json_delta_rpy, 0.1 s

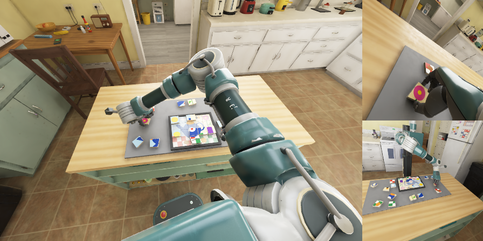R 567 33 26, 0 0 -100, 90 -44 0, 25, tips 15 19 124, 15 75 125, 7 44 72, -10 40 64, -21 39 57. Base. Camera 123 -26 578, 55 -19 -81, -33 -94 0

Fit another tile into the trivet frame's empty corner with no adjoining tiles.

{"arm": {"position": {"x": 0.0, "y": -0.1, "z": 4.1}, "grip": 0.11, "thumb": {"thumb_x": -0.4, "thumb_y": 1.1, "thumb_z": -0.1}, "index": {"index_x": 0.1, "index_y": -1.0, "index_z": -0.3}, "middle": {"middle_x": 0.0, "middle_y": 0.0, "middle_z": -1.2}, "ring": {"ring_x": 0.0, "ring_y": 0.0, "ring_z": -1.3}, "little": {"little_x": 0.5, "little_y": 0.5, "little_z": -1.2}}}
